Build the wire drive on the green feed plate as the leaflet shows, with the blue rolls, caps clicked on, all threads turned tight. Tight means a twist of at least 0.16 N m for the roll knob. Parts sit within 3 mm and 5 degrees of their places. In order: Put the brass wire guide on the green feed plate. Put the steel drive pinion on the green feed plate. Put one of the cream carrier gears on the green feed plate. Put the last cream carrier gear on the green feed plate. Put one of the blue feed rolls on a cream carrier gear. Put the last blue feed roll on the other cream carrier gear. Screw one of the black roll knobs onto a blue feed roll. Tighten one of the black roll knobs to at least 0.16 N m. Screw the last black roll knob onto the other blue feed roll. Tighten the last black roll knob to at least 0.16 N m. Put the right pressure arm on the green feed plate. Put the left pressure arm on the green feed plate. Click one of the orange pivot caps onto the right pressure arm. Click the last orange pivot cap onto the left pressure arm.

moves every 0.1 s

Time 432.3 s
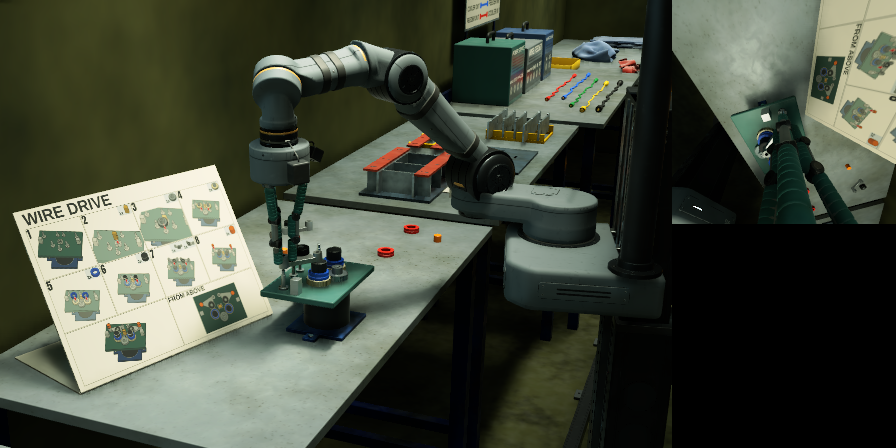C518 R483631631501600504400502494017e531559660

R500502500
hold
R501500500
R501499500500499501500
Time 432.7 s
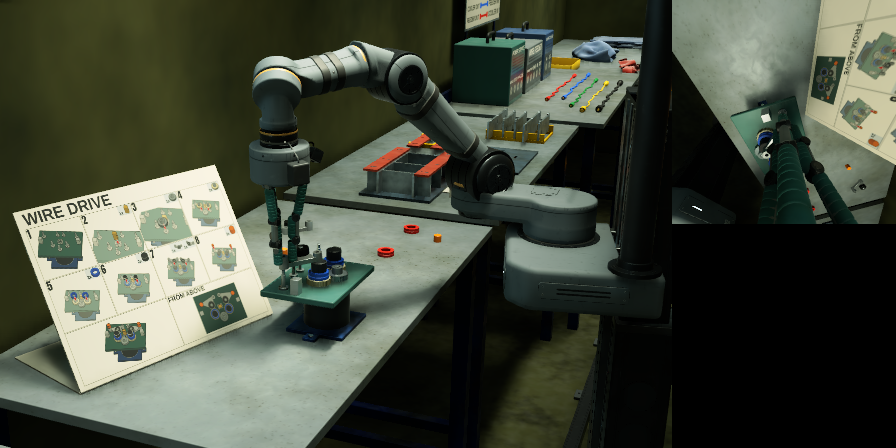C518 R483631631501600504400502494017e531559660

R501500501
R501500501500499500500
R500500501
R498500501500501500500
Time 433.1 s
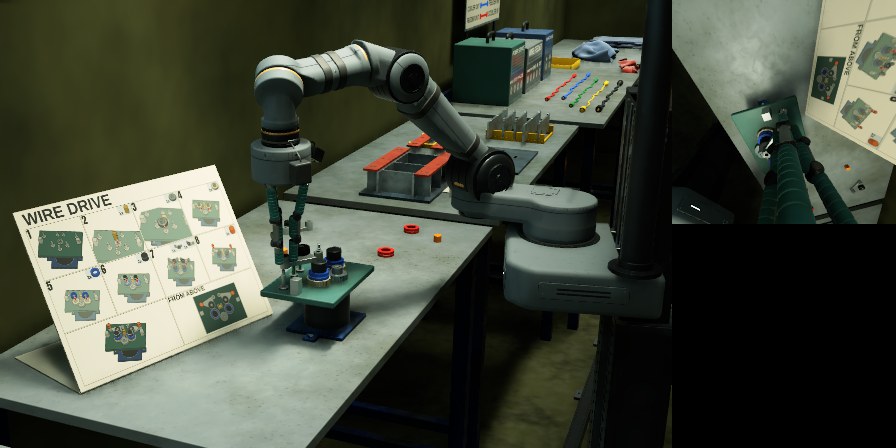C518 R483631631501600504400501493017e532558660

R498500500500502500500
R499500499500503500500
hold
R501500499500502501500
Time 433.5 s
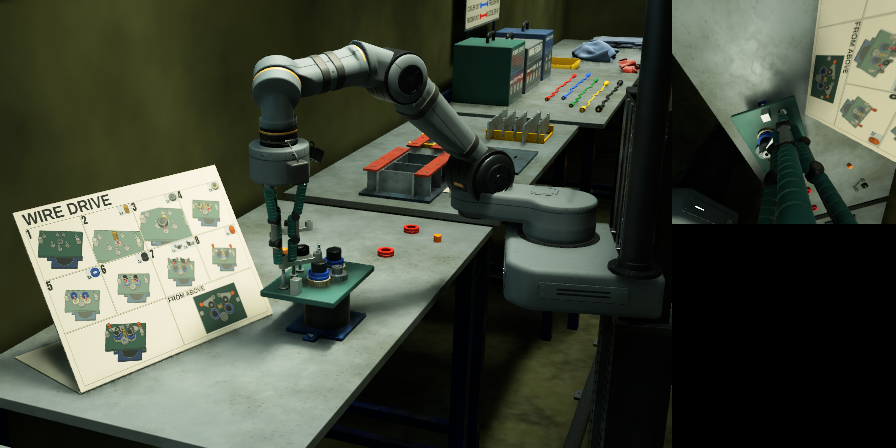C518 R483631631501600504400502496017e531559660

R501500499500500501500
R501501500500498500500
R500500501500496500500
R500500502500495500500
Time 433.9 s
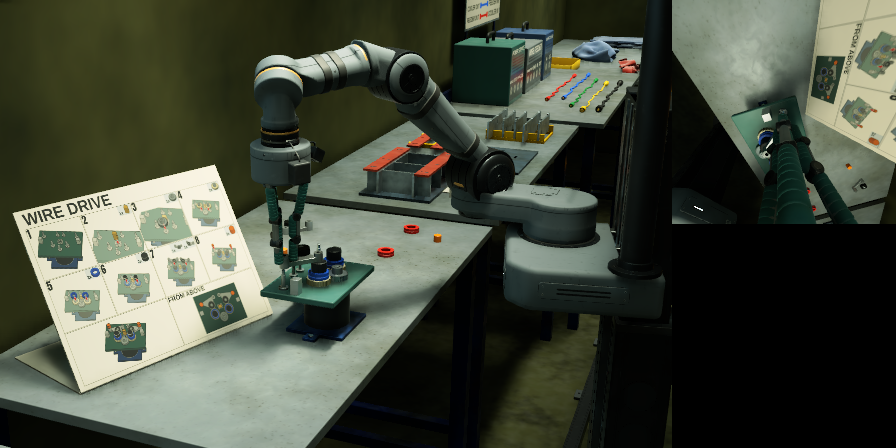C518 R483631631501600504400501493017e532558660

R499500501500496500500
hold
R499501499500501500500
R500501500500503501500
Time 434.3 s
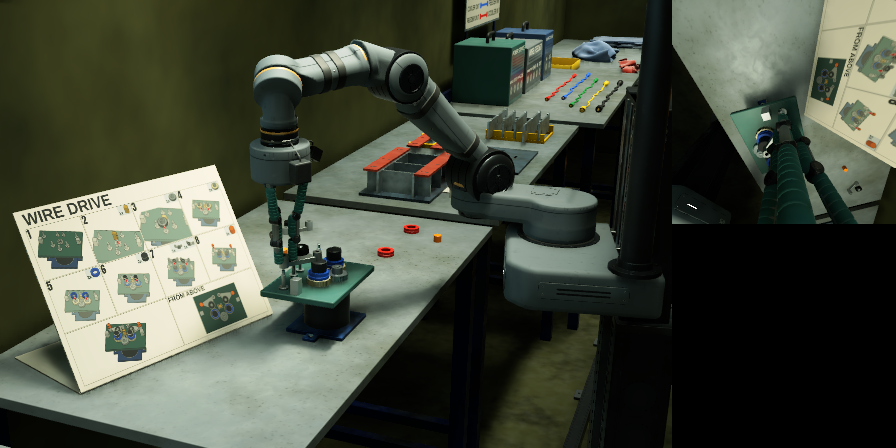C518 R483631631501600504400502491017e532558660

R500503500499503501500
R500504500498502501500
R500504500497501500500
R501504499497500501500
